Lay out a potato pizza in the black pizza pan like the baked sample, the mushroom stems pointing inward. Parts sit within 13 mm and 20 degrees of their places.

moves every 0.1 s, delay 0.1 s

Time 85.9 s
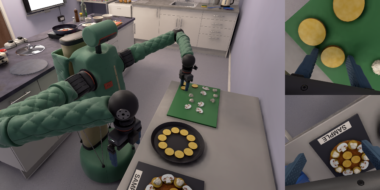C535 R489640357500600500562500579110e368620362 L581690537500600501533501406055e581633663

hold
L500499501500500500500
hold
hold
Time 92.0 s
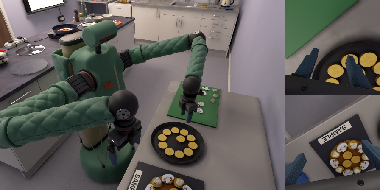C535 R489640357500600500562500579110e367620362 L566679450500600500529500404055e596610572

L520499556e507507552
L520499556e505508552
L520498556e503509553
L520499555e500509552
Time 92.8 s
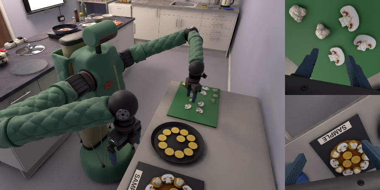C535 R489640357500600500562500579110e367620362 L583680495500600500529500404055e596616621

L521499556e489515552
L520499556e487518550
L520501555e485518549
L520503555e483519547
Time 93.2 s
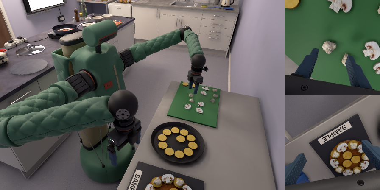C535 R489640357500600500562500579110e367620362 L591680518500600500529500404055e589623645

L520503554e481519546
L517504549e482519539
L514504541e485517530
L510503528e491512517
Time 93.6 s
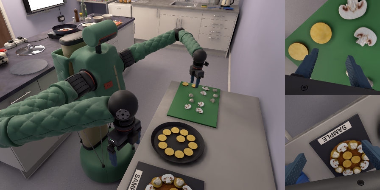C535 R489640357500600500562500579110e367620362 L598682538500600500529500404055e581631663

L507502518e495507509
L503501509e499503501
Le501499498
hold
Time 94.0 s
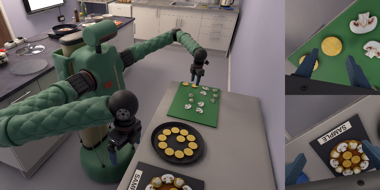C535 R489641357500600500562500579110e368620362 L600683542500600500529500404055e578633667

hold
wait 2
L499499500
hold
hold
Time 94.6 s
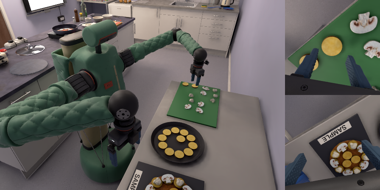C535 R489640357500600500562500579110e368620362 L600683542500600500529500404055e578633667

hold
L503507503
L506515506
L505519506
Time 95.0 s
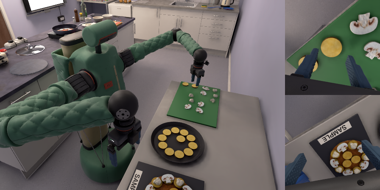C535 R489640357500600500562500579110e368620362 L601686543500600500529500404055e578634668

L503515504
L501509502
hold
hold
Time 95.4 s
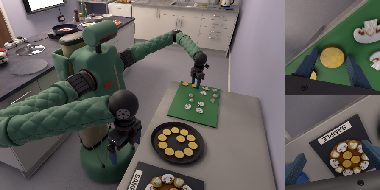C535 R489640357500600500562500579110e368620362 L602691544500600500529500404055e578636668

L499499500500500500486
hold
hold
hold
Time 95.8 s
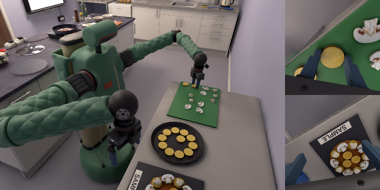C535 R489640357500600500562500579110e368620362 L602691544500600500529500404043e578636668

hold
L499499501500500500497
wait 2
L499493501
L499487500
L497481495500502500500
L493479488500504500500
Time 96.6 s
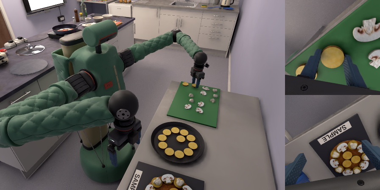C535 R489640357500600500562500579110e368620362 L602687543500600500529500404043e579635667

L488480476500505500500e513482476
L483484465500506500500
L478488456500507500500
L476493452500507500500e523483451
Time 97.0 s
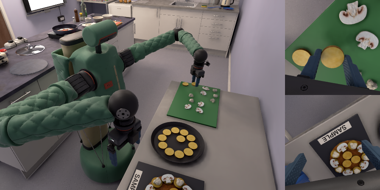C535 R489640357500600500562500579110e368620362 L597680532500600500521500402043e585628655

L475496451500507500500e521480448
L474497449499506500500e520482444
L474498449499506500500e518484443
L475499449499507500500e517489441
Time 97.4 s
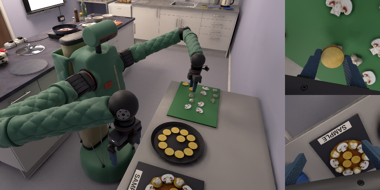C535 R489641357500600500562500579110e368620362 L588679514500600501513501401043e591621640

L476499450500507500500e515491441
L475499450500506500500e512490439
L475499450499506500500e509490439
L475499451499507500500e507494441
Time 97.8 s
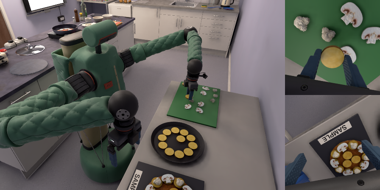C535 R489641357500600500562500579110e367620362 L577679489500600501502501400043e597615611

L475499450499507500500e505496439
L475499449499506500500e502496438
L475498449500506500500e499495437
L475498451500507500500e497498439
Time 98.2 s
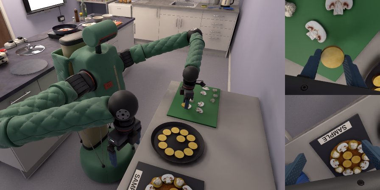C535 R489641357500600500562500579110e367620362 L567680468500600500493500400043e598611587

L475498450499507500500e495501439
L475499451499506500500e493502441
L476500451499506500500e491503442
L476502451499507500500e489506442
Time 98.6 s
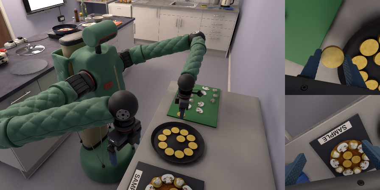C535 R489641357500600500562500579110e368620362 L556679446500600501484501401043e595610563

L476505451499507500500e486507441
L476507451500506500500e485511442
L478509457500506500500e485513448
L481509465499506500500e487513457
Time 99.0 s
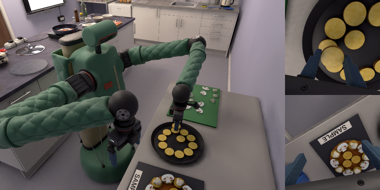C535 R489641357500600500562500579110e368620362 L548682428500600501475501403043e591612546

L488506476499506500500e490510470
L492504485499504500500
L496502494499502500500
hold
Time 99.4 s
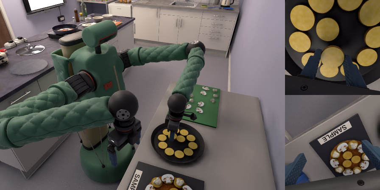C535 R489641357500600500562500579110e368620362 L542686416500600501468501405043e586615533

hold
L500499502
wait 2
L500498502
hold
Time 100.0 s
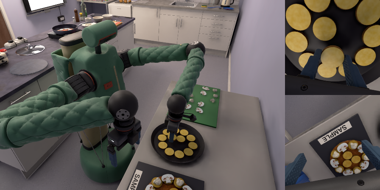C535 R489641357500600500562500579110e368620362 L542686416500600500467500406043e587615534

L500498502
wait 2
L500506502
L500514502
L500515502
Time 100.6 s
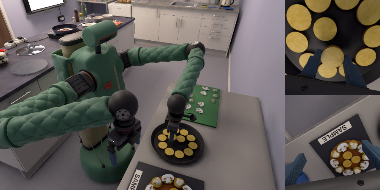C535 R489640357500600500562500579110e368620362 L542688416500600500467500405043e587617534

L500509501
L499504501
L499501501500500500508
hold
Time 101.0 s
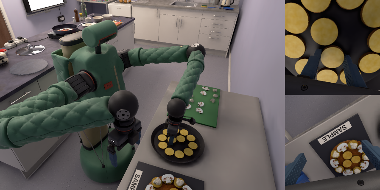C535 R489641357500600500562500579110e368620362 L542692416500600500467500405043e588618533

hold
hold
hold
hold
L499493501
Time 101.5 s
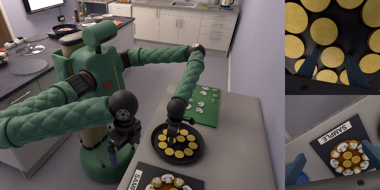C535 R489641357500600500562500579110e368620362 L542692416500600500467500405051e587618533

L500486502e497495497
L502478508500495500500
L504475515500489500503
L508477527500484500500
